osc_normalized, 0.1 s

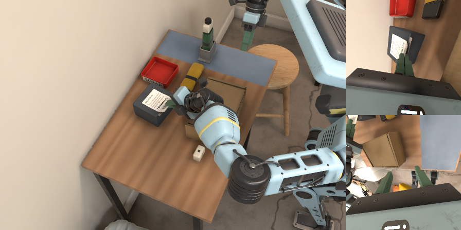R 506 -76 958, 0 47 -89, 0 -89 -47, 60. L 693 198 859, 75 -14 -64, -63 13 -77, 0. Base. Camera 314 849 1944, 27 -47 -84, -91 -40 -7

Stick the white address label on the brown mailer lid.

[0.000, 0.000, 0.000, 0.000, 0.000, 0.000, -0.09, 0.000, 0.000, 0.000, 0.000, 0.000, 0.000, 0.98, 0.000, 0.000, 0.000]
